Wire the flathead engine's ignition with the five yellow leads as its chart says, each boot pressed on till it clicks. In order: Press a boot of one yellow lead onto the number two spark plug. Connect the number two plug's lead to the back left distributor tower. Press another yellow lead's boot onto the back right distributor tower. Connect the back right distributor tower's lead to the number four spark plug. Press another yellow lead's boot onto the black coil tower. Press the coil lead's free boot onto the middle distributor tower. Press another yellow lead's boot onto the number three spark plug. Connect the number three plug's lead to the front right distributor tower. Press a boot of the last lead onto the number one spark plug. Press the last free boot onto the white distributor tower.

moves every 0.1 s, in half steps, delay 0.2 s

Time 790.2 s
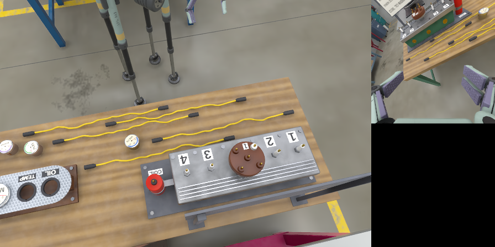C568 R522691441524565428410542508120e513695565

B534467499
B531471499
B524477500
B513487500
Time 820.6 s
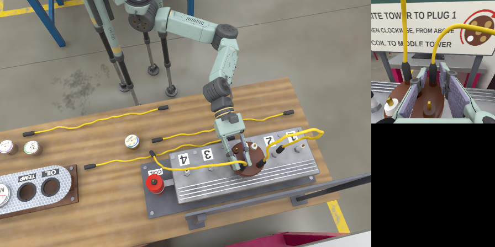C568 R544694301529516406404499471028e542718442

R471488581e513506563
R460488598502500500504e515502579
R447492612506502504500e513494585
R435500615512502510500e509484580
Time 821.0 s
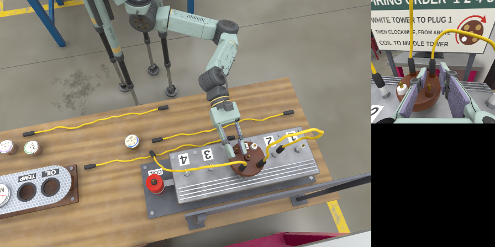C568 R540693313529516406404499471028e544719449

R422510609519504515500
R410520600523506517500
R397536580525506519500
R388550560527506519500
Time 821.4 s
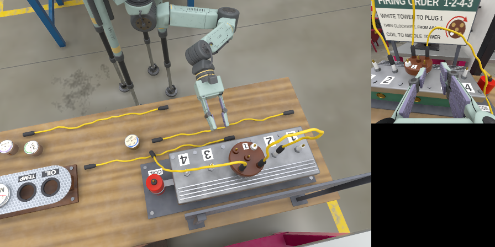C568 R526693336526527407404495472032e546717465

R383562533527506519500e501470466
R385570511525504519500
R384580493525504519500
R389580483525506519500
